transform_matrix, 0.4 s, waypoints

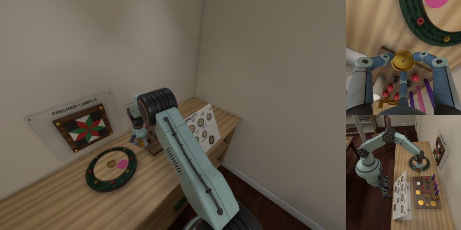R 589 -123 109, 0 0 -100, 100 -5 0, 48, tips 0 -32 146, 27 15 146, -28 16 146. Base. Camera 30 148 782, 56 -57 -60, -71 -70 0
matrix: 0.046 0.999 0.003 0.589 0.999 -0.046 -0.004 -0.123 -0.004 0.004 -1.000 0.109; gripper: 0.048; thumb: 0.000 -0.032 0.146; index: 0.027 0.015 0.146; middle: -0.028 0.016 0.146
base: 0.000 0.000 0.000

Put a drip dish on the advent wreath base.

matrix: 0.037 0.999 0.007 0.674 0.999 -0.037 0.001 0.022 0.001 0.007 -1.000 0.107; gripper: 0.033; thumb: 0.000 -0.021 0.143; index: 0.013 0.008 0.141; middle: -0.014 0.008 0.141
